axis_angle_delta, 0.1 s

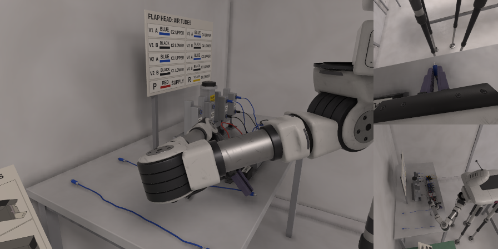R 450 -117 884, -67 -1 -74, 0 100 0, 10. Base. Camera 256 586 1300, 48 -83 -28, -86 -50 1

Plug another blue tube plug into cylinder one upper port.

position: 0.0 0.0 4.2; rotation: -0.01 1.00 -0.09 0.1; gripper: 0.0
base: 0.0 0.0 0.0
